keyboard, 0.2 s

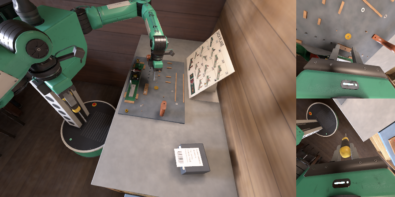R -247 382 269, 0 100 1, 78 1 -62, 28. L 67 606 617, -3 99 -15, 16 -14 -98, 40. Base. Camera 716, 3 81 59, 100 -4 0

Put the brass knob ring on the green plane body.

R> s1 x28 L> d12 f30 s14 i5 e2 l1
